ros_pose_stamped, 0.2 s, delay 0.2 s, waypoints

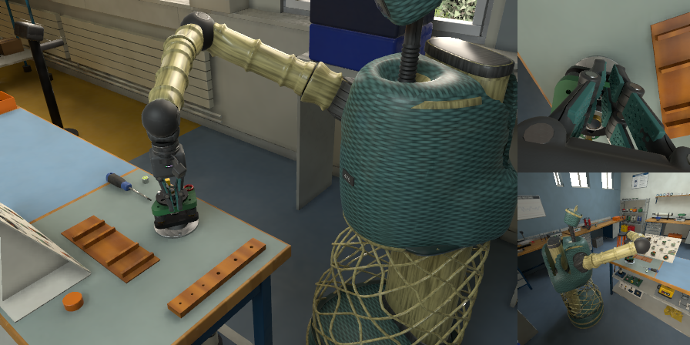R 674 -54 120, 0 0 -100, 100 -9 0, 8. Base. Camera 791 950 805, -28 -80 -53, -94 35 -3
pose: {position: {x: 0.6743, y: -0.0536, z: 0.1202}, orientation: {x: 0.739, y: 0.674, z: -0.003, w: 0.000}}
gripper: {position: 0.0078}
base: {forward: 0.0000, left: 0.0000, turn_left: 0.000}

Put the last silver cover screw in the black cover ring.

pose: {position: {x: 0.6901, y: -0.0627, z: 0.1199}, orientation: {x: 0.959, y: 0.283, z: 0.003, w: 0.002}}
gripper: {position: 0.0000}
